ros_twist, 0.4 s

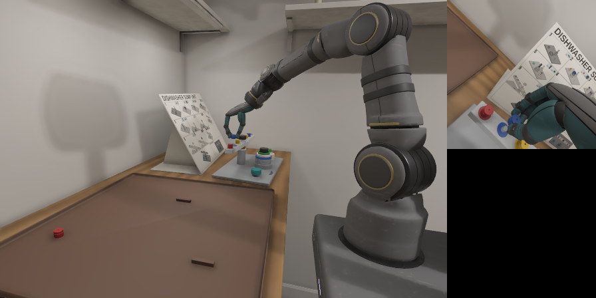R 433 -270 140, 4 0 -100, 99 -10 4, 8, tips 13 29 104, 20 51 106, 6 48 105. Base. Camera 248 519 283, 26 -94 -23, -96 -27 3

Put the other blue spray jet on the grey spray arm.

twist: {linear: {x: -0.006, y: -0.002, z: -0.011}, angular: {x: 0.00, y: -0.01, z: 0.01}}
gripper: {position: 0.000}
thumb: {thumb_x: 0.000, thumb_y: 0.000, thumb_z: 0.000}
index: {index_x: 0.000, index_y: 0.000, index_z: 0.000}
middle: {middle_x: 0.000, middle_y: 0.000, middle_z: 0.000}
cmd_vel: {linear: {x: 0.000, y: 0.000}, angular: {z: 0.000}}
